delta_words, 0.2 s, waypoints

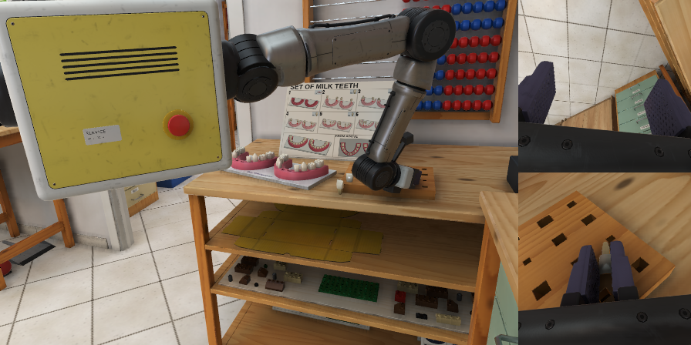R 396 365 960, 80 30 52, 55 0 -83, 16. L -403 55 1046, 0 100 0, 93 0 36, 94. Base. Camera 1196, -2 32 95, 100 6 0

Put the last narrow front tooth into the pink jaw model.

R up 6 tipaway 0 close 7 B500500500
